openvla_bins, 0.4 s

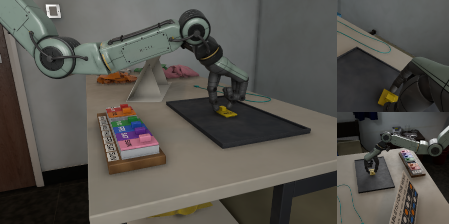R 167 -22 743, -2 90 44, 95 -12 29, 13, tips 19 33 149, 21 79 150, 8 53 89, -14 49 80. Base. Camera 230, -3 -96 -29

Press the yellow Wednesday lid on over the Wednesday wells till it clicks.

128 129 128 128 128 128 12 128 133 128 128 124 128 128 128 128 128 128 128 128 128 128
